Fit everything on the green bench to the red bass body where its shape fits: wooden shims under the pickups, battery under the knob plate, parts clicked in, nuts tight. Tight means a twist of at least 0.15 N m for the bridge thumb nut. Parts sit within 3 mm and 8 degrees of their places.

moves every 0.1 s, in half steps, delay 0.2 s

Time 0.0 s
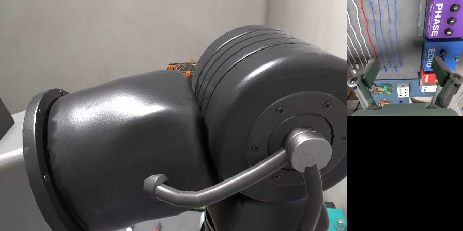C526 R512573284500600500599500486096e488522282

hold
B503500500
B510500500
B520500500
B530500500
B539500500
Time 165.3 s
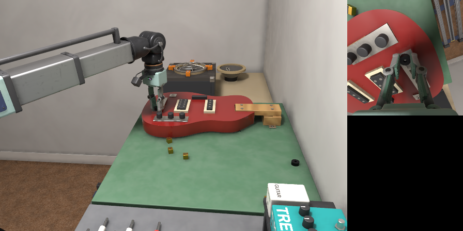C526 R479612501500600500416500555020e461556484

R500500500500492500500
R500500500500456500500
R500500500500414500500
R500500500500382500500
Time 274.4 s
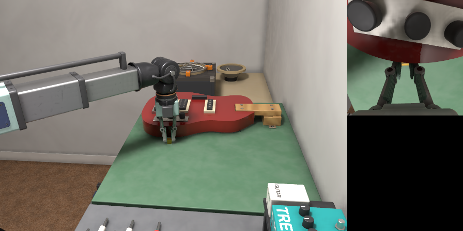C526 R490626469500600500600500507014e469568455

R500440500
R498422510500502500500
R494412526500504500500
R491414553500508500500
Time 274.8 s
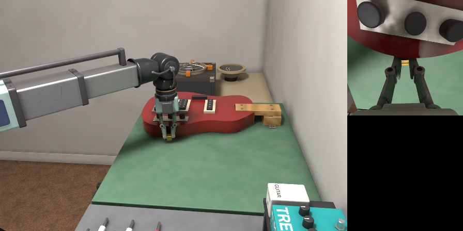C526 R490619469500600500600500507014e469561455

R488420583500510500500
R485434608500514500500
R484444625500516500500
R482458633500516500500
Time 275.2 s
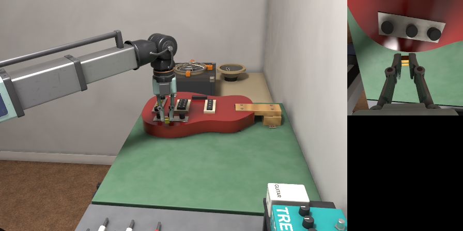C526 R488606477500600500600500503014e468550465

R480466637500516500500
R479476638500516500500
R479484636502516501500
R482496624502514501500
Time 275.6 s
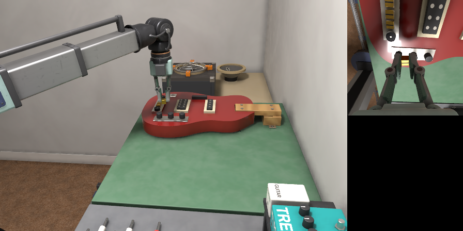C526 R485599498500600499600500494014e467545485

R484510605502510501500
R489524576
R494538546500504500500
R496544522
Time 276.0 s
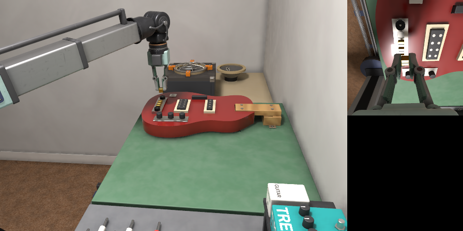C526 R482599518500600500599500487014e465545501

R498540508
R499532502
R500522500
R500514500
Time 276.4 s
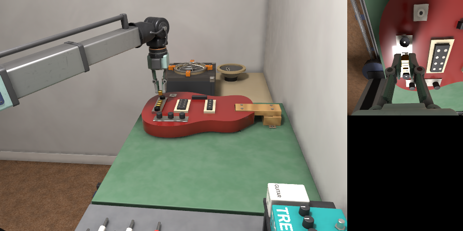C526 R482605522500600499599500486014e465551504

hold
hold
hold
hold
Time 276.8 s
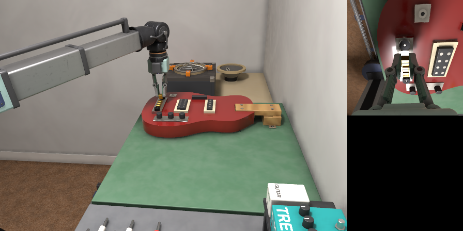C526 R482607522500600499599500486014e465552504

R500504500
R501510503
R501516503
R501520503
R499522502
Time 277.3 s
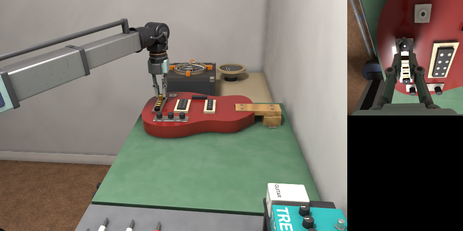C526 R482609522500600499599500486014e465553504

R500524500
R500524500
R501524498
R501524498500500500500
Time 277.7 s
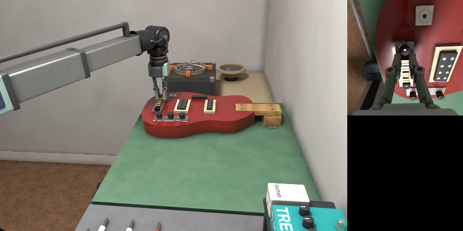C526 R482612522500600500599500485014e465556504

R500528500
R500530500
hold
hold
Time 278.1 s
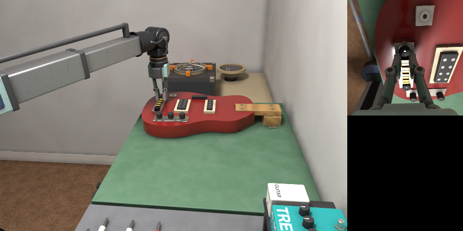C526 R482612522501600500599499485014e465557504

hold
R501518498
R501510498
R501502498
R501496498
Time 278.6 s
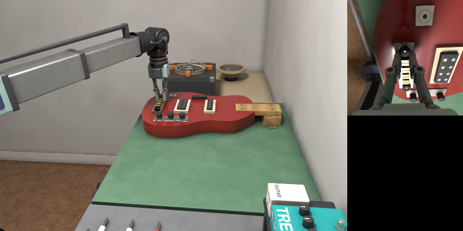C526 R482612522501600500599499485014e465557504

hold
R501494498
hold
hold
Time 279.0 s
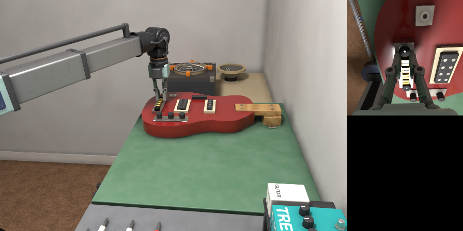C526 R482612522500600500599500485014e465556504

hold
hold
R500500500
R500504500500500500510
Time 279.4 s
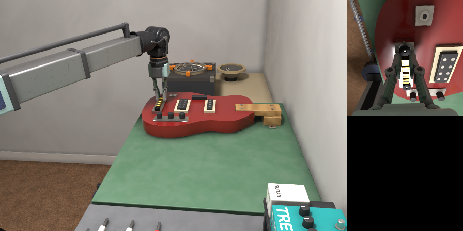C526 R482611522500600500599500485014e465556504

R501504498500500500509
hold
R498502499
R497500501
R499492502
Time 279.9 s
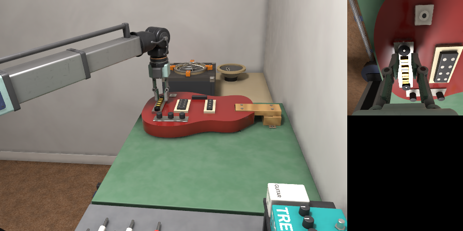C526 R482612522500600500599500485023e465556504

R500484500
R501478498
R499480497
R498486495
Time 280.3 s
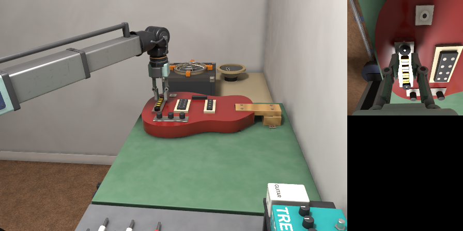C526 R482610522500600500599500485023e465555504

R499494493
hold
hold
R500500500500500500477
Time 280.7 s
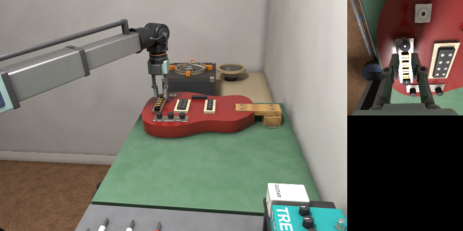C526 R482608521500600500599500485023e465553503

hold
hold
hold
R500502500
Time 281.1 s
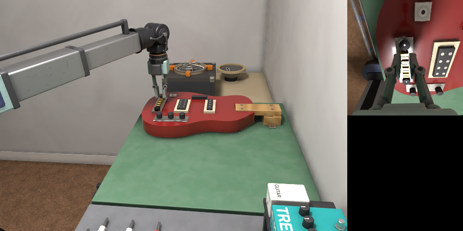C526 R482608521500600500599500485000e465553503

R500506500
R500508500
R500510500
hold
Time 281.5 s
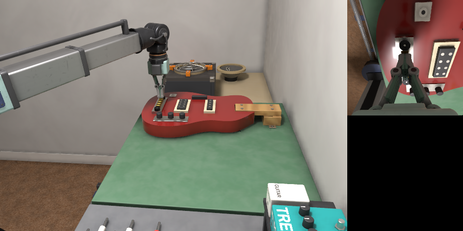C526 R482609521500600500599500485000e465554503

hold
hold
hold
R500508500
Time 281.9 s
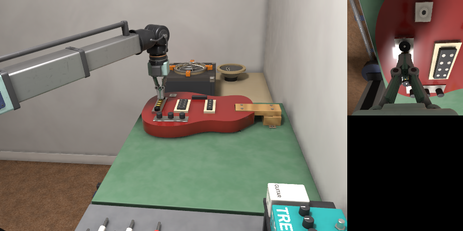C526 R482610521500600500599500485000e465554503

R500514500
R500520500
R500526500
R500532500
R500538500
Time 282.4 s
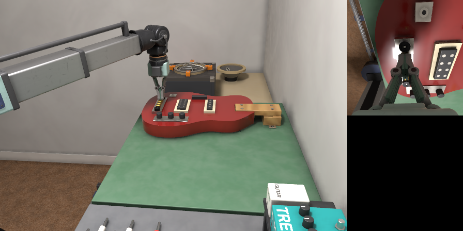C526 R482610521500600500599500485000e465555503

hold
hold
hold
R500526500
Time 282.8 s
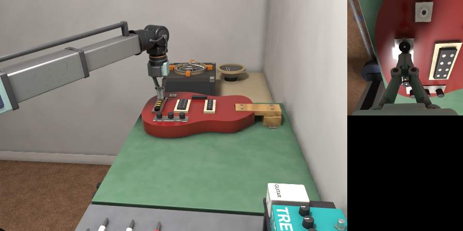C526 R482610521501600500599499485000e465555503

R500514500
R500502500
R500492500
R500488500
